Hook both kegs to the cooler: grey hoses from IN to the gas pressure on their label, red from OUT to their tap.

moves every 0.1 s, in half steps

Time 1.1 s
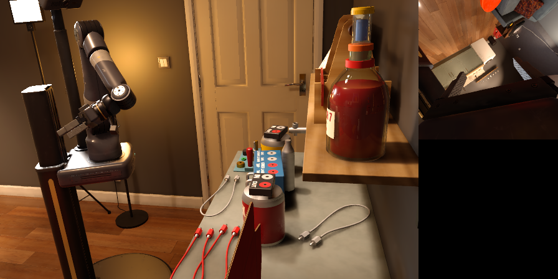C519 R372590543414542470515464408110e385514616

hold
B502497500
B509490500
B518481500
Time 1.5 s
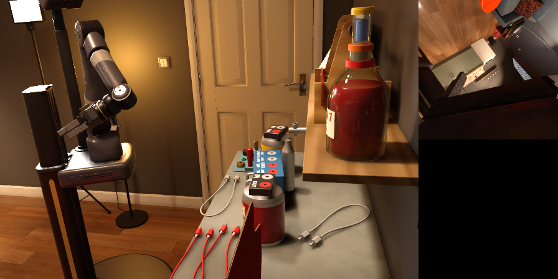C519 R374590541415542470515464408110e386514614

B527471500
B533464500
B538458500
R502500499 B541455500
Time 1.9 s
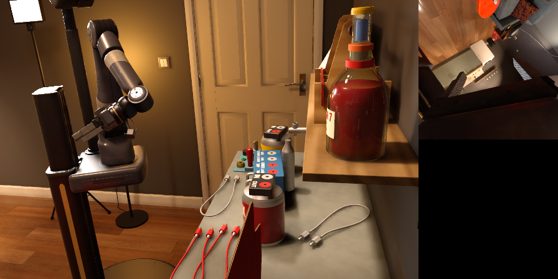C519 R392590527414542470515464408110e402514602

B543454500
B542455500
B538458500
B533463500
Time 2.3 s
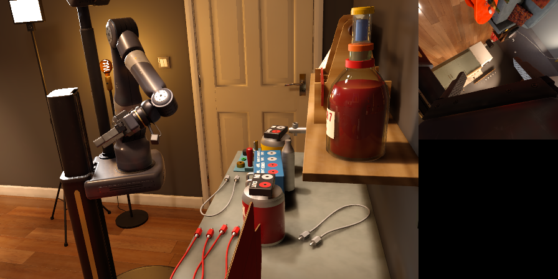C519 R413590510414542470515465408110e423514585

B527470500
B520479500
B511488500
hold
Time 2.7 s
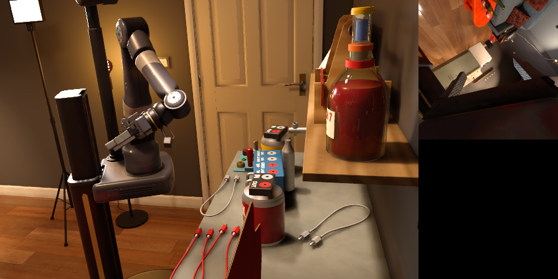C519 R421590503414542470515465408110e433514577

hold
hold
hold
hold
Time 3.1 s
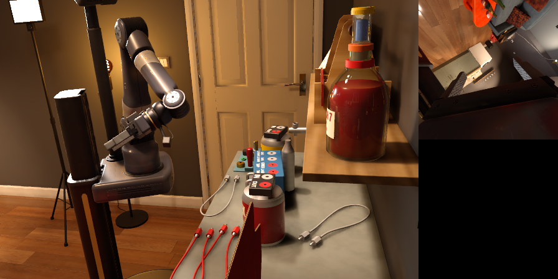C519 R421590504414542470515465408110e433514577

R500502500
R500508500e500508500
R500516500e498518501
R501524502e498528501
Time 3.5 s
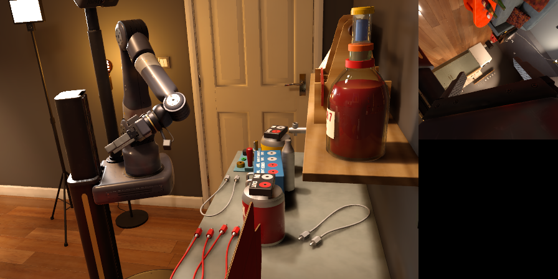C519 R421593503414542470515465408110e433516576

R501534502e498536501
R500542500e500542500
R498550501e502544496
R498552501e504542495
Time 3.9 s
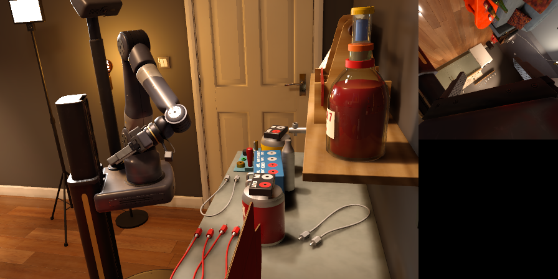C519 R421603504414542470515465408110e434524576

R500546500e502542496
R500540500e500542500
R500538500e498540501
R501540502e500540500
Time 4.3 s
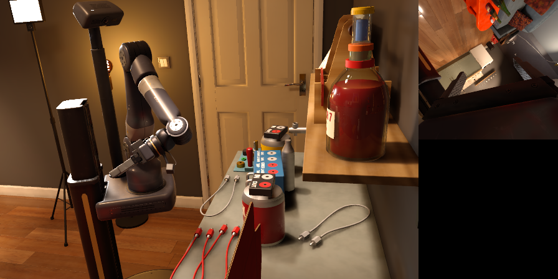C519 R421612503414542470515465408110e434533576

R501538502e500540500
R500540500e500540500
R500538500e500540500
R500538500e498540501
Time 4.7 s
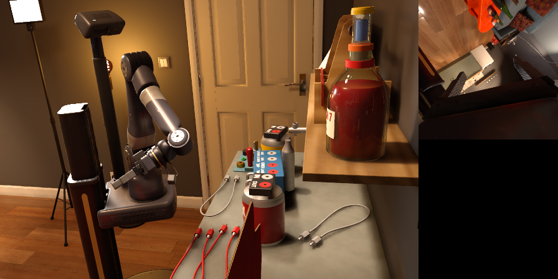C519 R421621504414542470515465408110e434542576

R500540500e500540500
R500540500e500540500
R500542500e500542500
R500542500e500542500
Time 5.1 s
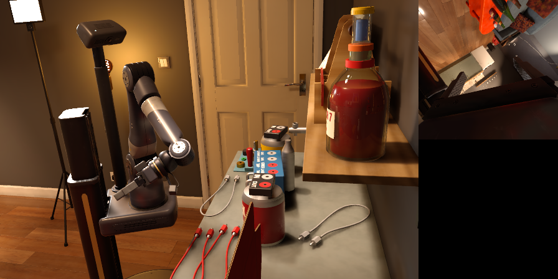C519 R421630503414542470515464408110e434551576

R501538502e498540501
R501538502e498540501
R500540500e500542500
R498542501e500542500
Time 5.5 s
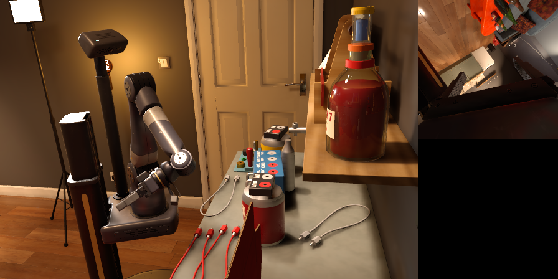C519 R421639503414542470515465408110e434560576

R498542501e500542500
R500540500e500542500
R500540500e500542500
R500538500e498540501
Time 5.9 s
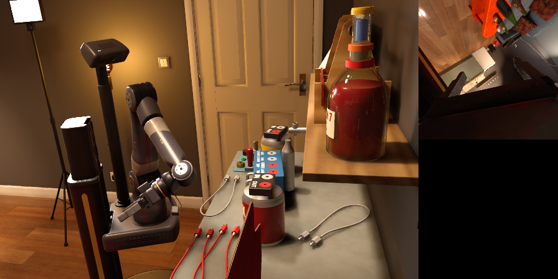C519 R421648504414542470515465408110e434569576

R500532500e498540504
R500524500e496534508
R501514502e496522505
R501506502
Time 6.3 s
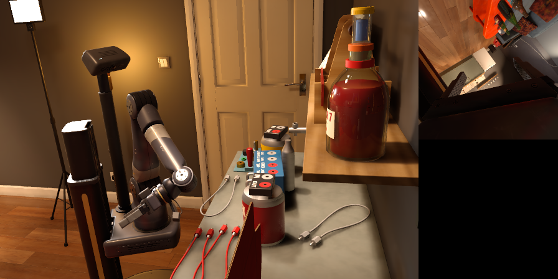C519 R421652504414542470515464408110e433576577

hold
hold
hold
hold
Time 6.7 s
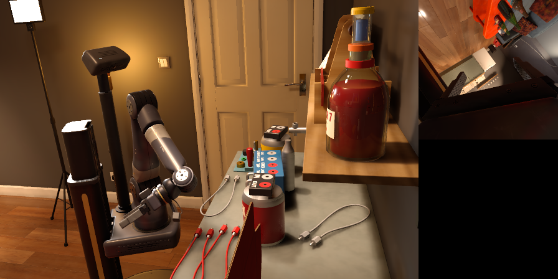C519 R421652504414542470515464408110e433576577

R500496500
R500482500e500482500
R500464500e500464500
R500452500e498456501
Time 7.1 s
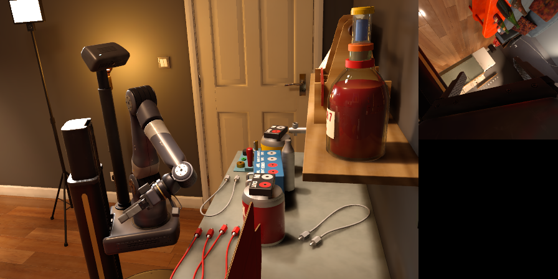C519 R421647503414542470515465408110e433572577

R500450500e498458504
R500456500e498460501
R500460500e500460500
R500464500e500460497
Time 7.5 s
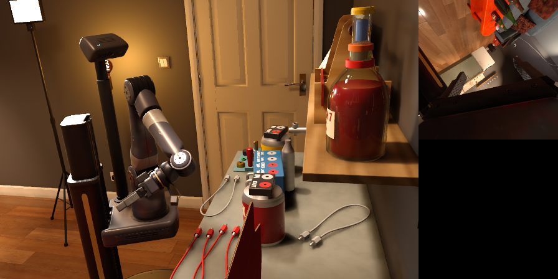C519 R421637503414542470515465408110e433563578

R500476500e504462492
hold
hold
hold
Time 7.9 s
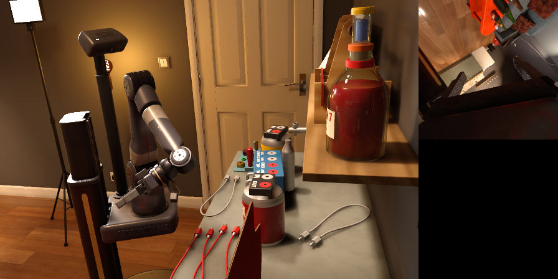C519 R421635503414542470515465408110e433559576

hold
hold
R510498508500498497460
R524498513504494495460
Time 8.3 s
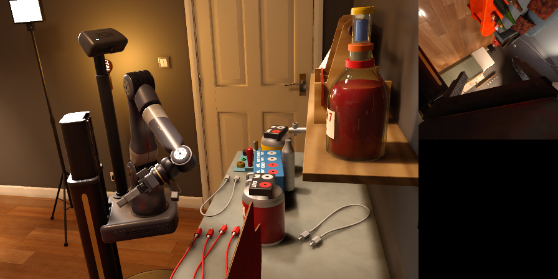C519 R422635504415544469515465408101e433559577

R545500522506488488460
R566500532509484484460
R583500542509480481460
R594500547509476479461
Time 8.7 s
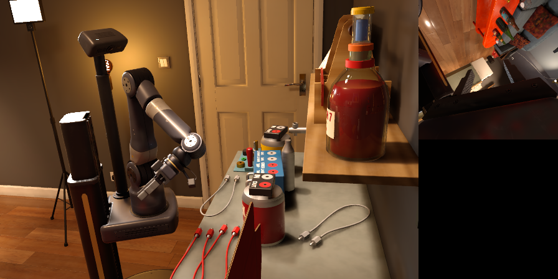C519 R437635512426555462524468408065e431557584

R597500547509474479500
R598498546508472480500
R599498543505472479500
R600498542503474481500
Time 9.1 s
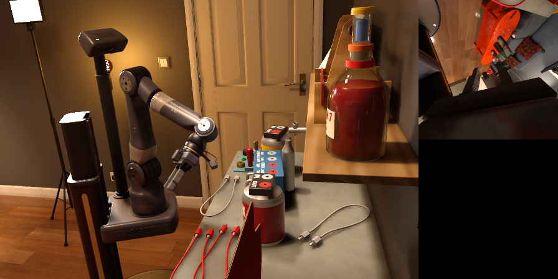C519 R459635522444567451537468413040e428557590

R602498541502474482500
R604498540500472483500
R603498535499474484500
R605498534497476485500
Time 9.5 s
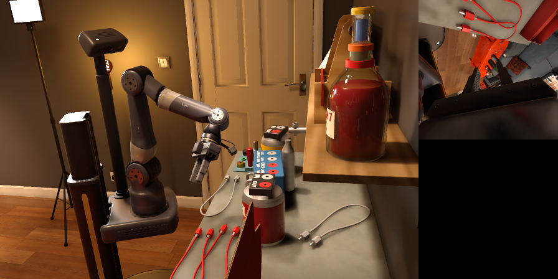C519 R481634530463572442550462422040e429557590

R607496530494476487500
R608494529492478489500
R608494525492480489500
R607494520490482490500
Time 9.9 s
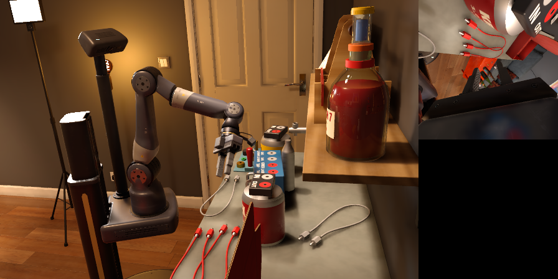C519 R504633536478571433558454433040e438558590

R607492518489484491500
R607490513487488492500
R607490506487492495500
R606490499487494495500
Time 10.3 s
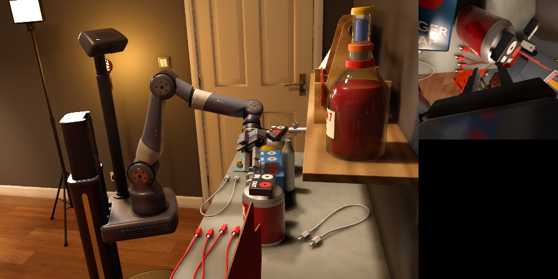C519 R527631539487565425560445442040e454562590

R604492495488494496500
R603494494487494499500
R598500490487492502500
R597504486488490504500
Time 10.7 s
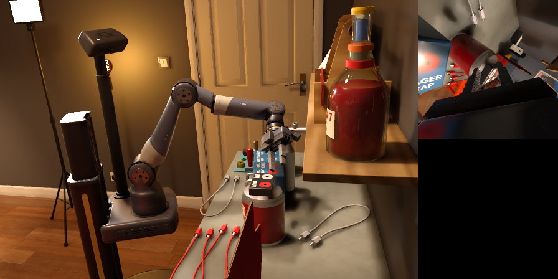C519 R550631538490558419563441450040e472571590

R591512480490490510500
R588520475491490516500
R577532470493488522500
R565542467497486527500
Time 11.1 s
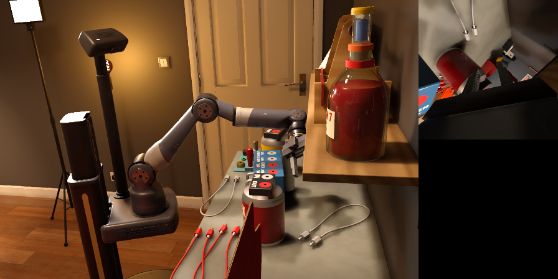C519 R568636532490552415575448459040e490587588

R553550461501486529500
R539554458506486530500
R521560456512486528500
R507560458517488525500
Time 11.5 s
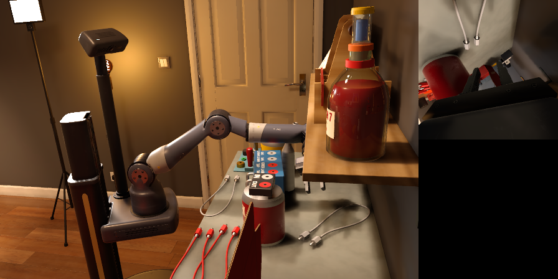C519 R576649523486555418588468464040e500602583

R494558460524492520500
R484558463528492515500
R474552467530494511500
R469546470527496508500
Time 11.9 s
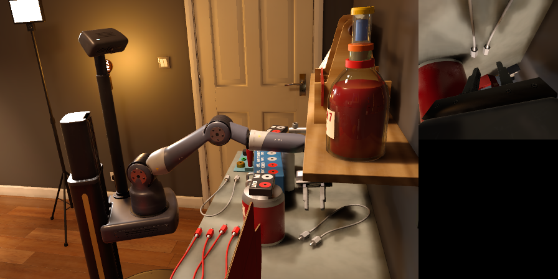C519 R572661516483569430592486464040e501605576

R475534478523496506500
R481520487517498503500
R488510494
hold
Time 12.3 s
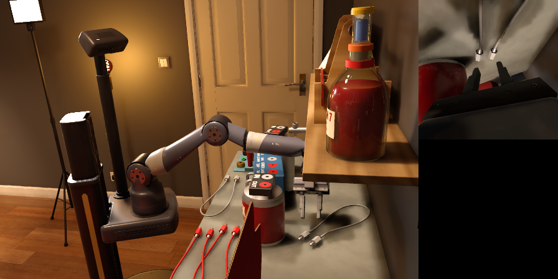C519 R569666513483575436593491464040e499604572

hold
hold
hold
hold
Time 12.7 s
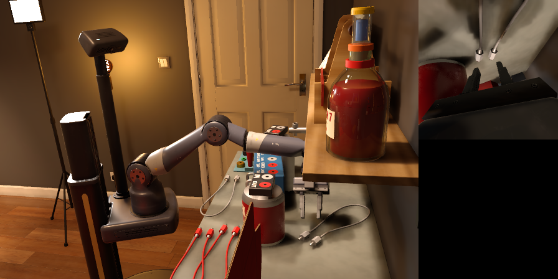C519 R569666513483575436593491464040e499604572

hold
hold
hold
R497496500
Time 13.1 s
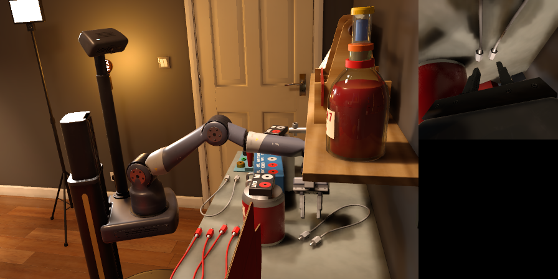C519 R569666513483575436593491464040e499604572

R496496501
hold
hold
hold
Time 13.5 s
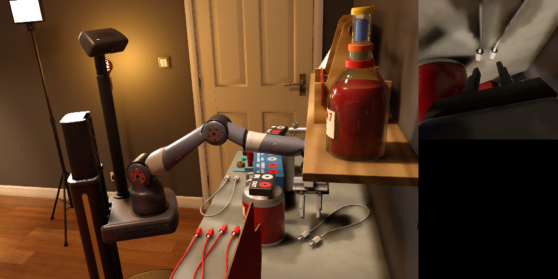C519 R569665513483575436593491464040e499603572

R496506501500504500495
R490516502500510500500
R484530501500516500500
R480540499500520500500
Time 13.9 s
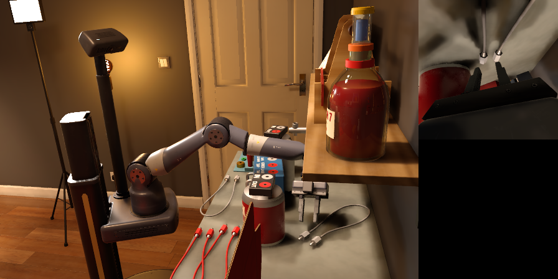C519 R567670513477575438589491456035e500606571

R480544492500516500500
R482538485500510500500
R486528483
R491518487
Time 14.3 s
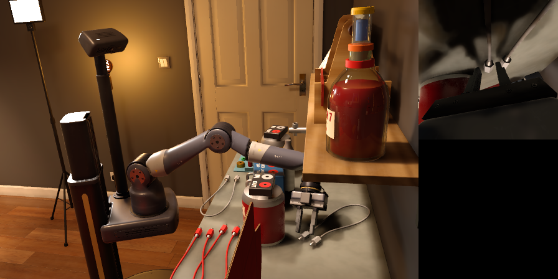C519 R563678510473575440586492450035e502610569

R494506492
R496500498
hold
hold
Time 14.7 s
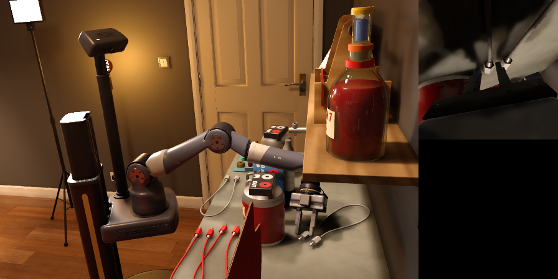C519 R563679510473575440586491450035e501610568

R498498501500500500465
hold
hold
hold
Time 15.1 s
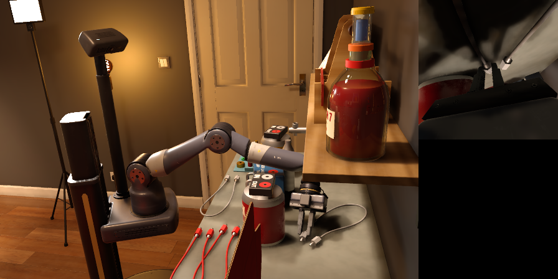C519 R563679510473575440586492450018e501610568

hold
hold
hold
hold
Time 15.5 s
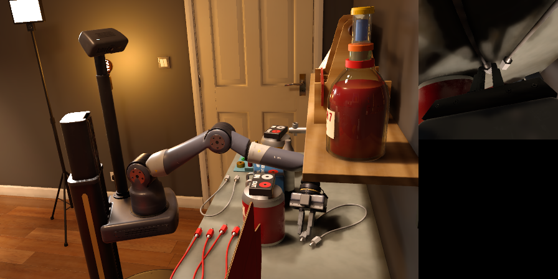C519 R563679510473575440586492450018e501610568

R500488503
R502476506
R510456515502498496500
R521444527503496490500
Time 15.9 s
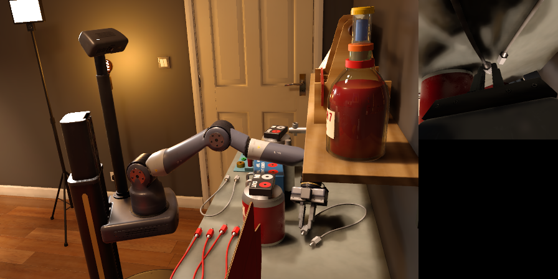C519 R565672512475576440587490451018e501608569

R542446546505492479500
R561458560508486470500
R569462567508484463500
R564460567509486460500
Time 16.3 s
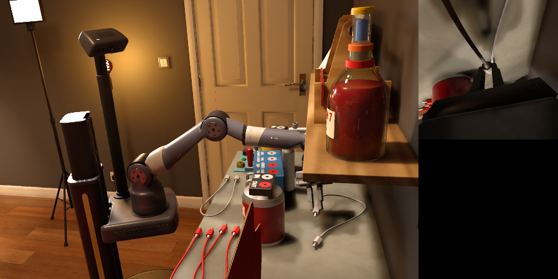C519 R578663525499582443587473458018e498601575

R552450564510494451500
R533442555511502446500
R511432544511512443500
R494430533516522442500
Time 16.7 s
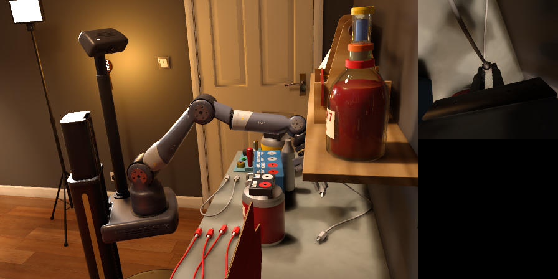C519 R584650536529581448567444451018e488586581

R478430525520528445500
R467430523524530447500
R457434533528530449500
R450440547532528451500
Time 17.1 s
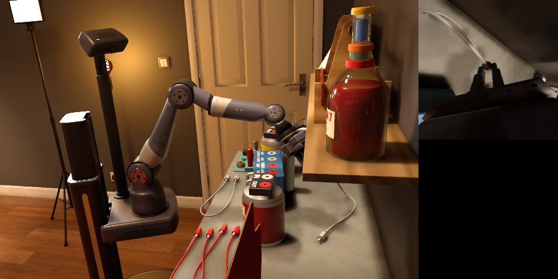C519 R577636542549574454529436429018e470571584

R445450565537526455500
R442460575540524460500
R443472582539520468500
R444480588538516474500
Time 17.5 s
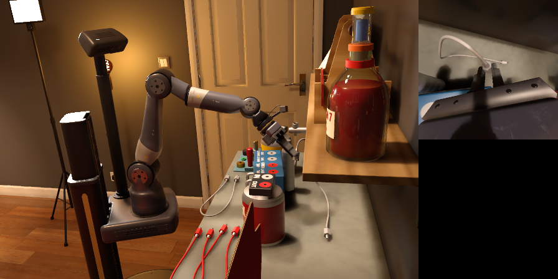C519 R565628559562570465499455411018e450561589

R447488588538514478500
R448490590538514481500
R448492590536512482500
R452494588535510483500
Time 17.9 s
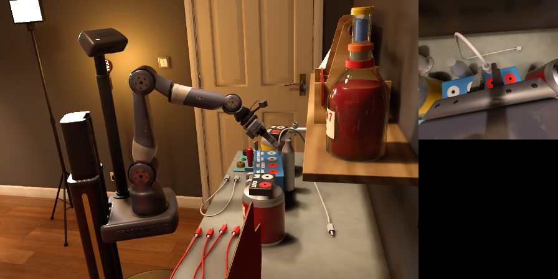C519 R553626579570568477485482403018e435557593

R466504577534510486500
R481512564529508489500
R501518536517504493500
R511516509
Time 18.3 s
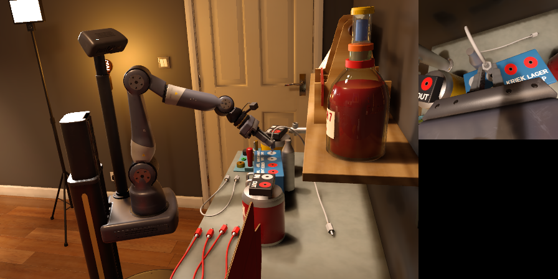C519 R550629590573566484479500402018e429557594

R512510499
R503502498
hold
hold
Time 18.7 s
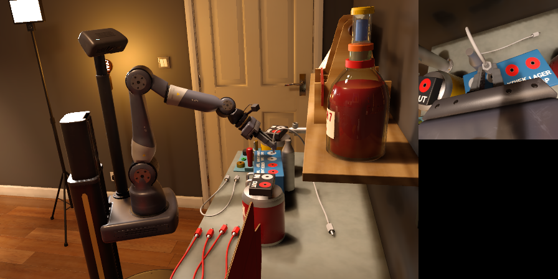C519 R551630590573566484479500402018e431557594

hold
hold
hold
hold
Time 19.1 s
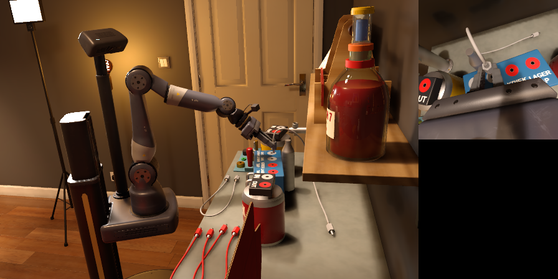C519 R551630589573566484479500402018e431557594

hold
R502500499
hold
hold
